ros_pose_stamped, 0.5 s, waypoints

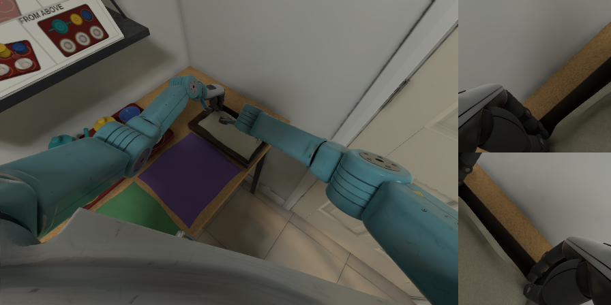R 560 35 26, 0 -1 -100, 95 -30 0, 0, tips 17 49 121, 21 63 124, 4 58 125. L 660 209 26, 13 -5 -99, -91 38 -14, 0, tips 14 -39 125, 22 -49 125, 4 -45 124. Base. Head 15 58. Camera 115 18 608, 51 14 -85, 26 -97 0
right_pose: {position: {x: 0.5602, y: 0.0350, z: 0.0260}, orientation: {x: 0.806, y: 0.593, z: -0.001, w: 0.003}}
right_gripper: {position: 0.0000}
right_thumb: {thumb_x: 0.0165, thumb_y: 0.0489, thumb_z: 0.1212}
right_index: {index_x: 0.0206, index_y: 0.0632, index_z: 0.1240}
right_middle: {middle_x: 0.0036, middle_y: 0.0580, middle_z: 0.1246}
left_pose: {position: {x: 0.6598, y: 0.2091, z: 0.0260}, orientation: {x: -0.553, y: 0.830, z: -0.057, w: 0.040}}
left_gripper: {position: 0.0000}
left_thumb: {thumb_x: 0.0142, thumb_y: -0.0391, thumb_z: 0.1253}
left_index: {index_x: 0.0216, index_y: -0.0489, index_z: 0.1252}
left_middle: {middle_x: 0.0044, middle_y: -0.0445, middle_z: 0.1239}
base: {forward: 0.0000, left: 0.0000, turn_left: 0.000}
head: {pan: 0.263, tilt: 1.013}

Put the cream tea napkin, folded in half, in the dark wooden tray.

right_pose: {position: {x: 0.5671, y: 0.0327, z: 0.0260}, orientation: {x: 0.806, y: 0.592, z: 0.004, w: 0.005}}
right_gripper: {position: 0.0155}
right_thumb: {thumb_x: 0.0153, thumb_y: 0.0298, thumb_z: 0.1242}
right_index: {index_x: 0.0207, index_y: 0.0634, index_z: 0.1252}
right_middle: {middle_x: 0.0041, middle_y: 0.0637, middle_z: 0.1254}
left_pose: {position: {x: 0.6549, y: 0.2119, z: 0.0300}, orientation: {x: -0.553, y: 0.830, z: -0.057, w: 0.040}}
left_gripper: {position: 0.0004}
left_thumb: {thumb_x: 0.0151, thumb_y: -0.0394, thumb_z: 0.1241}
left_index: {index_x: 0.0210, index_y: -0.0545, index_z: 0.1253}
left_middle: {middle_x: 0.0040, middle_y: -0.0546, middle_z: 0.1251}
base: {forward: 0.0002, left: -0.0001, turn_left: 0.000}
head: {pan: 0.271, tilt: 1.012}
